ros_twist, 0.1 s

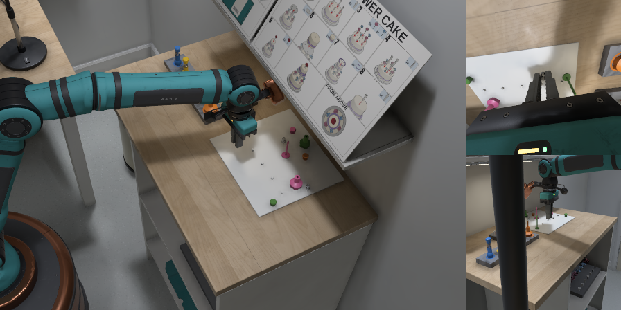R 816 -181 62, 0 -1 -100, -8 100 -1, 10. Camera 226 -1099 1415, 33 52 -79, 87 -48 4

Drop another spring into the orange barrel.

twist: {linear: {x: 0.012, y: 0.215, z: 0.070}, angular: {x: 0.00, y: 0.01, z: 0.30}}
gripper: {position: 0.000}
